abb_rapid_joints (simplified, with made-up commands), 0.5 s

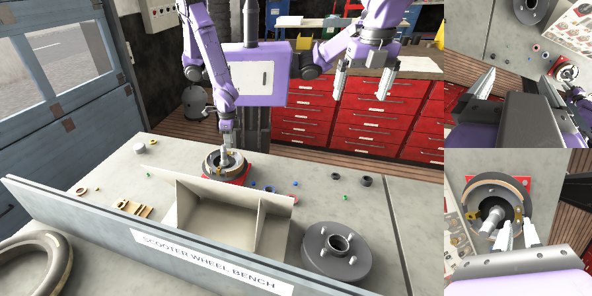R joints 160 -6 33 131 -3 -33 -37, 332 -74 127, 0 0 -100, -100 3 0, 26. L joints 151 40 44 80 -6 -123 68, 507 295 415, 0 0 -100, 0 -100 0, 94. Torso joints 820. Base. Camera 1104 50 672, -79 -16 -59, -15 99 -7
T_ROB_R: MoveAbsJ [159.8,-6.5,32.7,131.3,-2.7,-33.2,-37.5], v10, fine, tool0;
T_ROB_R: g_MoveTo 25.8;
T_ROB_L: MoveAbsJ [151.1,39.7,44.3,80.5,-5.8,-122.7,67.9], v10, fine, tool0;
T_ROB_L: g_MoveTo 94.0;
Set_torso [820.0];
Set_base [0.0,0.0,0.0];

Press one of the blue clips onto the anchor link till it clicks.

T_ROB_R: MoveAbsJ [150.5,-2.5,37.2,121.6,-16.3,-42.0,-58.9], v80, fine, tool0;
T_ROB_R: g_MoveTo 32.8;
Set_base [0.1,0.0,0.0];
